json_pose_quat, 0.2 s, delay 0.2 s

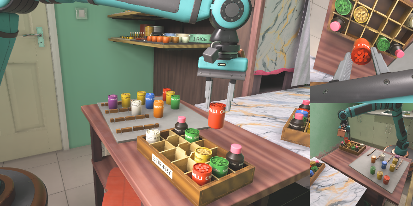R 732 -480 170, 0 0 -100, -65 76 0, 40. Camera 332 -891 347, 44 84 -31, 89 -46 2
{"arm": {"position": [0.732, -0.480, 0.170], "rotation": [0.001, -0.346, 0.938, 0.000], "gripper": 0.040}}

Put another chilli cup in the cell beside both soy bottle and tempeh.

{"arm": {"position": [0.722, -0.510, 0.158], "rotation": [0.000, -0.411, 0.912, 0.002], "gripper": 0.036}}
